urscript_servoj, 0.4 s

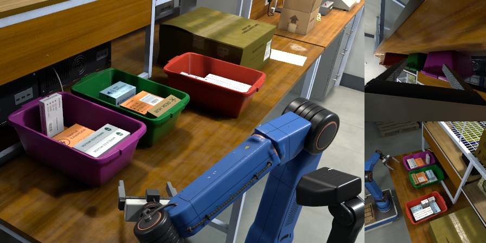R joints -68 -12 123 -62 108 -56, 587 100 73, 62 -73 -30, 78 63 7, 121. Camera 102 861 832, 39 -76 -51, -86 -50 9
servoj([-1.1921, -0.2079, 2.1444, -1.0885, 1.8868, -0.9707])
rq_move(14)

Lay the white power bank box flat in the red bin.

servoj([-1.1658, -0.3175, 1.8906, -0.9893, 1.7601, -0.8233])
rq_move(30)
